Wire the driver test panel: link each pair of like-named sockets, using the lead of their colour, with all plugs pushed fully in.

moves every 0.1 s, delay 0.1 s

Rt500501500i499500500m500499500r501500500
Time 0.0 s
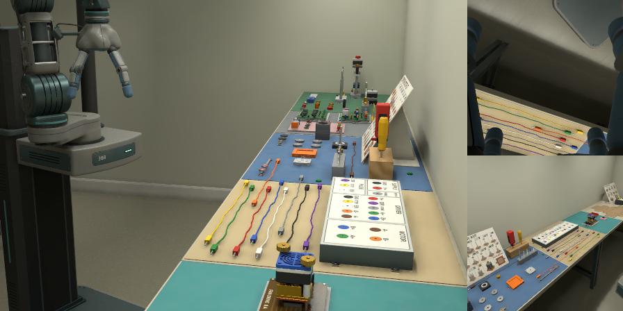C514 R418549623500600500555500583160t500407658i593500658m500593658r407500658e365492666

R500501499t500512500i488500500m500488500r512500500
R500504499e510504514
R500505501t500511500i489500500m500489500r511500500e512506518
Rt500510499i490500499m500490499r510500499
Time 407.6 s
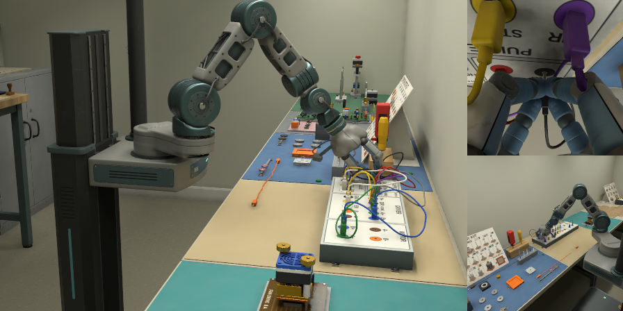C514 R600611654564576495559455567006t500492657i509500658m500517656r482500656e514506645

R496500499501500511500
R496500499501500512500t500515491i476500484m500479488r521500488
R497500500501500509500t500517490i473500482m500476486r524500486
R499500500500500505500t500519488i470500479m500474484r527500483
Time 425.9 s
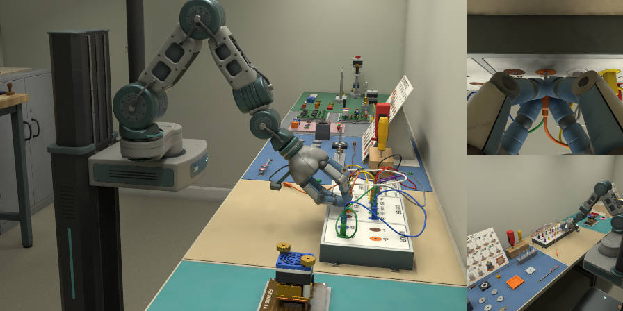C514 R568611595570570486562449559007t500492657i510500657m500518655r483500655e484505612

R498500501503500515500t500513493i479500487m500485492r516500492
R498499500504500517500t500511494i483500490m500488494r512500494
R498500500503500517500t500512493i481500488m500486493r514500493
R499500500502500511500t500514491i478500486m500483491r517500490
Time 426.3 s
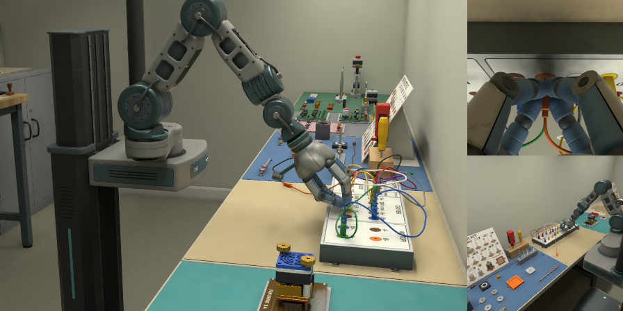C514 R567611595554583489572461557007t500492657i510500657m500518655r482500655e485503612

Rt500516490i475500483m500480489r520500488
Rt500518489i473500481m500478487r523500486
Rt500518489i471500480m500477486r524500486
Rt500518488i472500480
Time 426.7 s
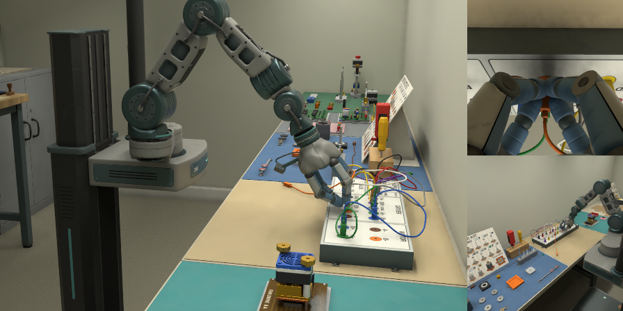C514 R567611595549587490574465557006t500493656i510500657m500518655r483500655e486503612

Rt500512493i480500487m500485492r515500492
Rt500506496i490500493m500494497r506500497
R500501500500500501500t500500499i498500498m500501500r499500500
R501501500501500507500
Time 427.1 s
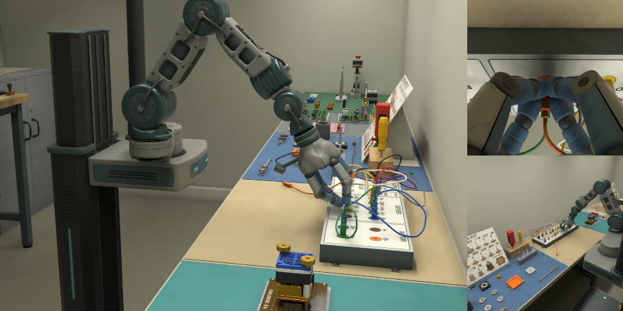C514 R567611595549587490574465557008t500492657i511500657m500519655r482500655e486503612

R502500500503500514500i497500498
R503501500504500518500t500501499i497500498m500499500r501500500
R503502499504500520500t500511494i483500490m500486493r515500493
R504503499504500520500t500521486i469500477m500471482r529500482
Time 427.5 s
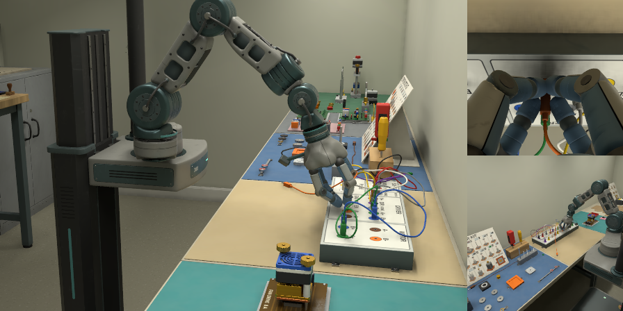C514 R567612595530595494580478556011t500490656i512500657m500520656r481500656e494505611

R504503500504500519500t500527481i461500467m500463474r537500473
R502503500502500513500m500465475r535500474
R500504500i462500469
Rt500524483r534500475
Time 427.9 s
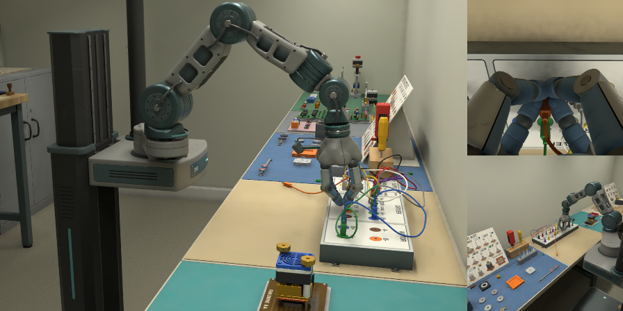C514 R568611595509600498583494555004t500494655i510500656m500517654r484500655e502508610

hold
Ri461500469
R499504500500501502500m500467476r533500475
R499505500501501504500t500524484i462500470m500467477r533500476
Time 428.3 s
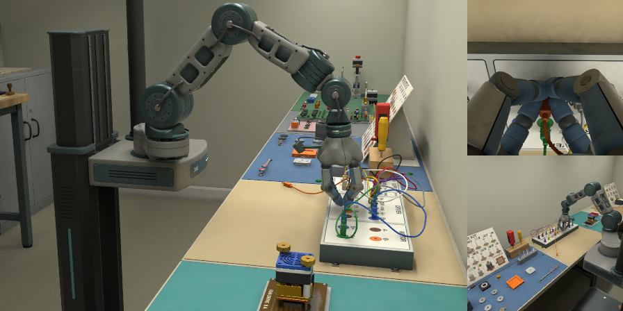C514 R567611595509600498583494555004t500494655i510500656m500517654r484500655e503508610

R500504500501500505500t500523484i463500471m500468478r532500477
R500503500501500504500t500511492i476500483m500478488r522500487
R499502500t500493499i499500496m500495498r504500498
R499500500t500483502i513500501m500506503r493500503
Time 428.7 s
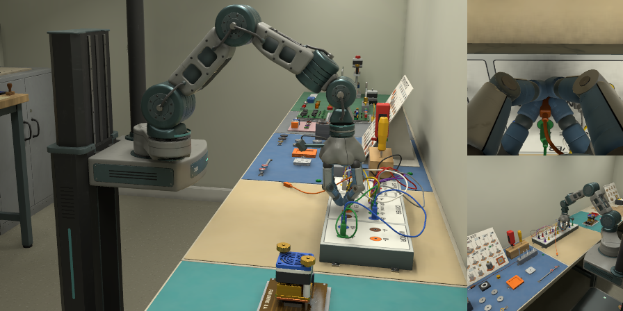C514 R568611595504600499584497555005t500493655i510500657m500518655r483500655e505509610

R500498500500500501500t500484502i513500501m500506503r492500503
R501493500500500502500t500488503m500506503r493500503
R504489500500500502500m500505502
R510489499500500502500m500504501r499500500
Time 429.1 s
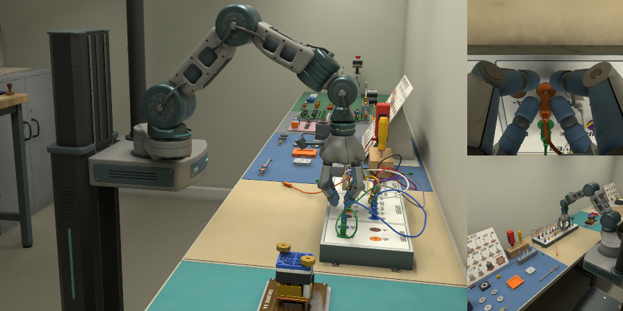C514 R567609595502600500584498555027t500477657i522500657m500523658r476500658e505509610

R513493497500500502500
R509497498r501500499
hold
Rm500501500
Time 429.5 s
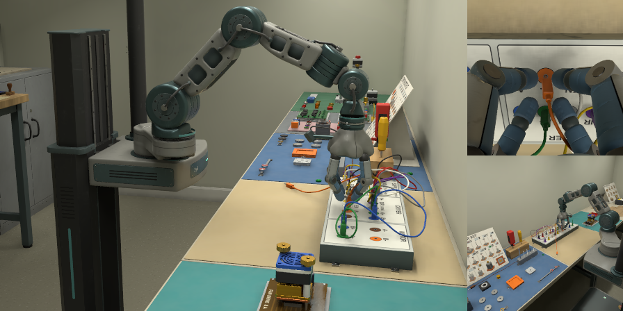C514 R571607594500600500584500555030t500476658i523500657m500525658r476500657e508510610

Rt500505500i495500500m500495500r505500500
Rm500494500
R500501500t500506500m500494500
Rt500506500i495500500m500494500r505500500e499505498
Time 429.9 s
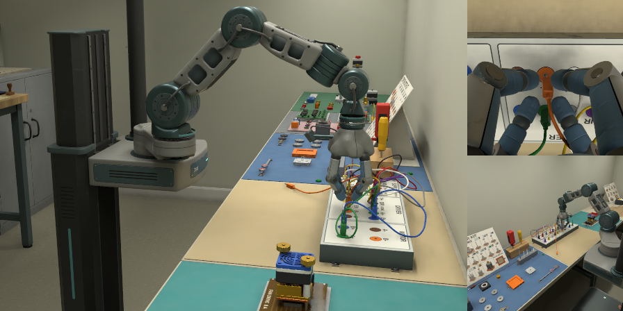C514 R571606594500600500584500555022t500480658i520500657m500521658r480500657e508510610

Rt500506500i495500500m500494499r501500500
Rt500506500i495500500m500499499r500500499
Rt500506500i495500500r500500499
Rt500506499i495500500
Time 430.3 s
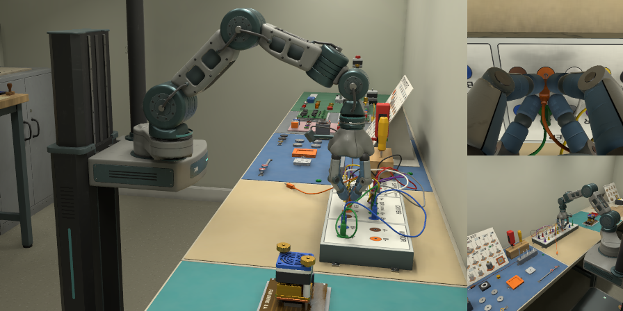C514 R571607594500600500584500555012t500487658i515500657m500518658r480500658e508511610

Rt500506500i495500500
Rt500506500i495500500r501500500
Rt500506499i494500499r501500500
Rt500507499i492500499r501500500
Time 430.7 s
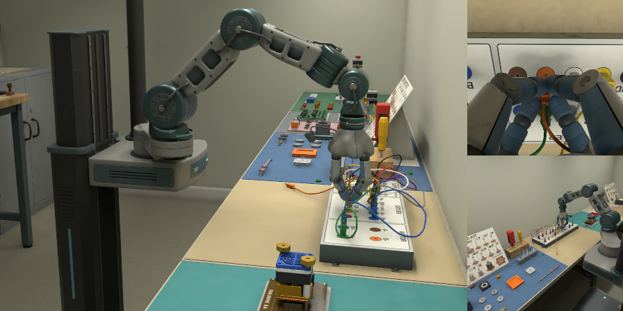C514 R571607594500600500584500555009t500491659i512500659m500519658r480500658e508511610

Rt500507498i491500498r501500500
Ri490500498r501500500
Rt500508496i490500495m500496498r505500498
Rt500518490i476500486m500481491r519500491
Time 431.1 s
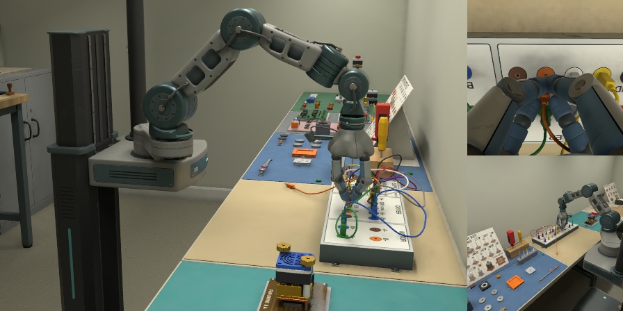C514 R571607594500600500584500555008t500492660i512500661m500519658r480500658e508511610

Rt500522486i470500479m500475486r525500486
R499501500t500523486i469500479m500476486r525500486
Rt500518489i475500485m500483491r518500491
Rt500514492i482500489m500489494r511500494
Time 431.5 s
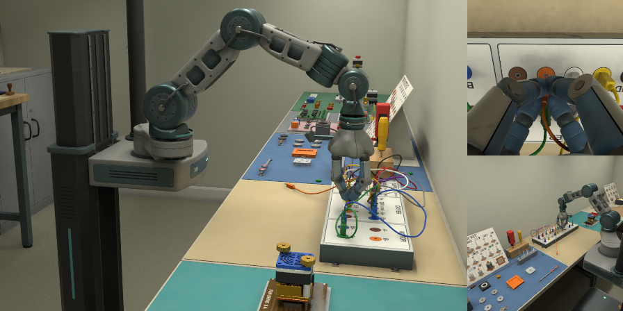C514 R571607594500600500584500555003t500493660i510500660m500516656r483500657e507511610

R499503501t500511495i487500493m500494498r506500498
R499505501r506500497
R499507500
R499511500t500511494m500493497
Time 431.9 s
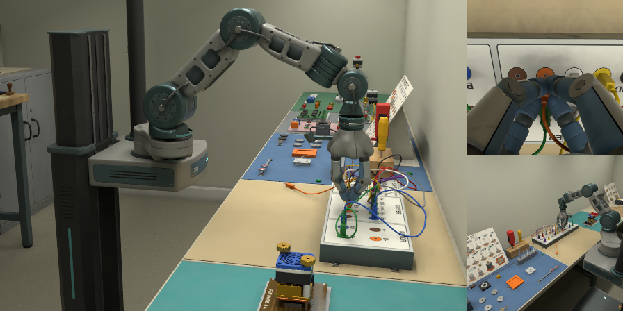C514 R571607594501600500584499555005t500493660i511500660m500517657r482500657e507511610

R499513500t500512494i484500492m500492496r509500496
R498515501t500512493i483500491m500490496r511500496
R500510500t500513493i482500490m500489495r513500495
R499505500t500514492i480500489m500488494r514500493
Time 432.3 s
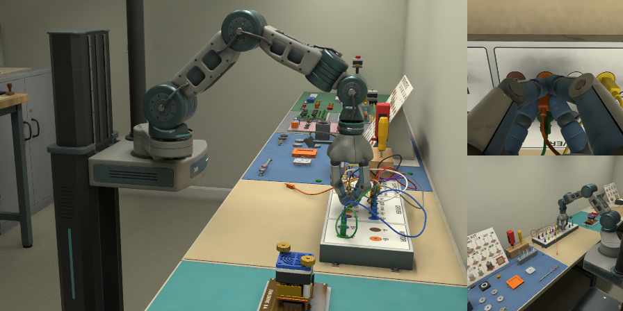C514 R571611594501600500584500555004t500494660i511500660m500516657r480500658e509512610

Rt500514492m500487494r515500493
Rt500515491i478500487m500486493r517500492
Ri477500486m500485492r518500491
Rt500516491i476500486m500484492r519500491
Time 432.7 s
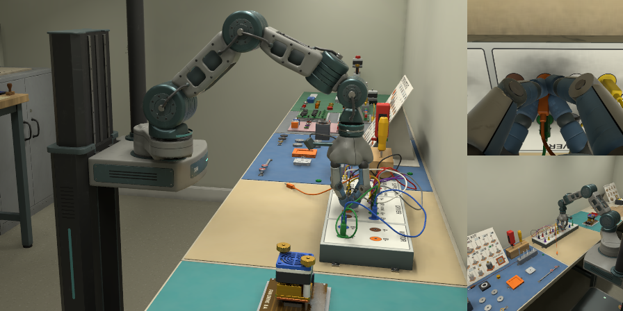C514 R571611594501600500584500555003t500494659i511500660m500516656r480500658e509512610

Rt500517490i475500485m500483491r520500490
R497502500i474500484m500482491r521500489
R495500501t500518489i473500483m500482490r523500488
R493500501t500519488i471500482m500481489r524500487
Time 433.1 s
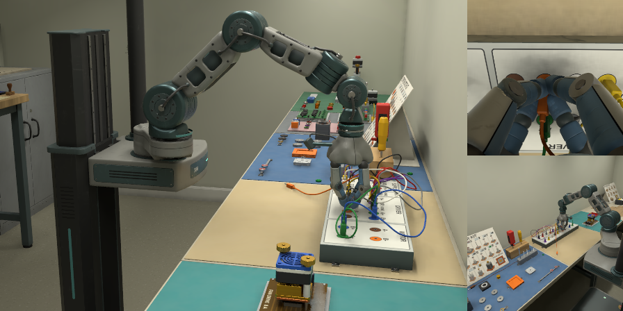C514 R570611594501600500584500555001t500494659i511500660m500515656r480500658e508512610

R492501501t500520488i470500481m500480488r525500486
R494502501t500520487i469500480m500479487r526500485
R496503501t500521487i468500479m500478487r527500484
R498504501t500522486i467500478m500478486r528500483
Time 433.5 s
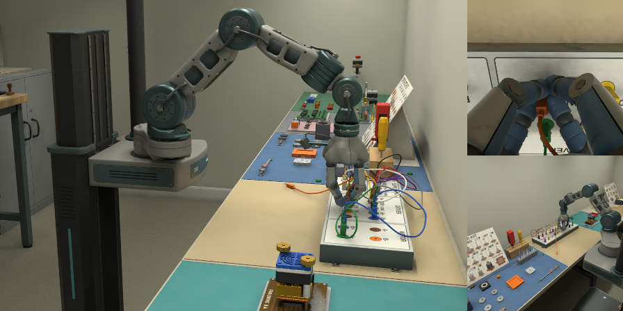C514 R568611595501600500584500555000t500495659i511500660m500514655r480500658e506511610

Ri466500477m500477486r529500483
Rt500523485i465500476m500476485r531500482
Ri464500475m500476485r531500481
Rt500517488i471500480m500481488r527500484
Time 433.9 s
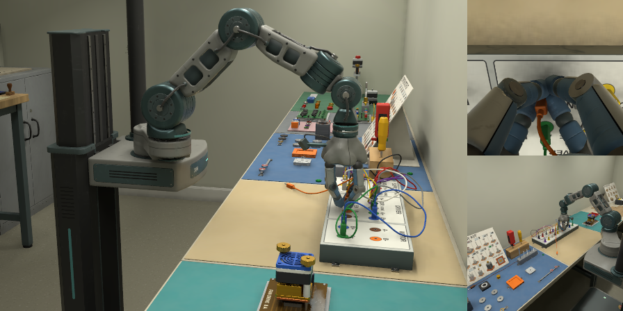C514 R568612595501600500584500555000t500495659i511500660m500513655r480500658e506511610

Rt500499495i490500490m500495496r513500492
R500501500t500482500i509500496m500509501r499500498
R500500500t500480500i514500498m500513503r495500499
R501495500t500483501m500513503r495500500
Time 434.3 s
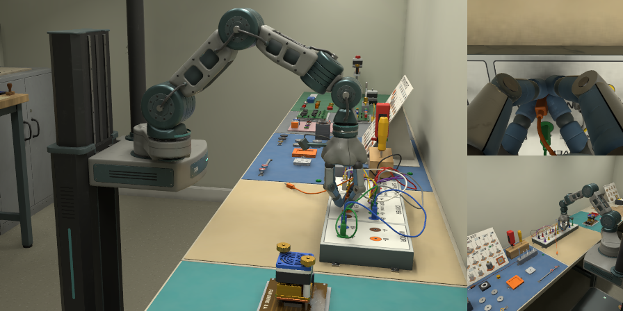C514 R568612595500600500584500555011t500487657i514500657m500517655r478500657e506511610

R502487499t500496500i505500501m500507503r500500501
R505484499t500500499i501500501m500505502r501500501
R508487499t500501500r502500500
R510493499m500500501
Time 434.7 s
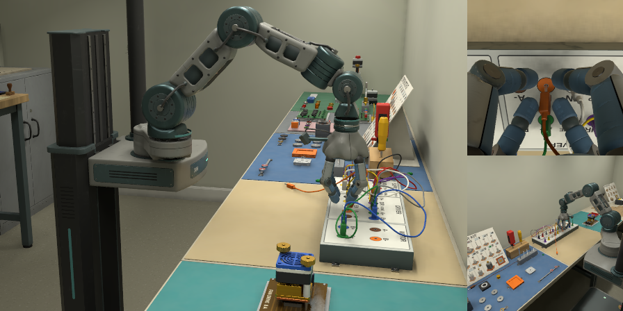C514 R569607594500600500584500555030t500477657i523500658m500526658r476500658e506510610

R509497498m500498500
R505500498m500497499
Rm500497499
R500500500
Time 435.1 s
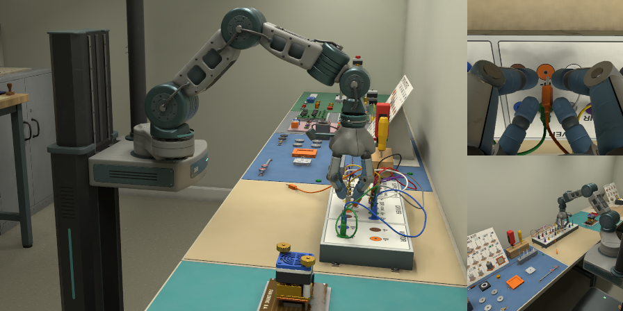C514 R572606594500600500584500555029t500477658i523500658m500525658r477500657e508511610

Rt500503500i497500500m500496500r502500500
Rt500505500i494500500m500494500r505500500
R501501500t500505500m500494500
Rt500505500i494500500m500494500r505500500
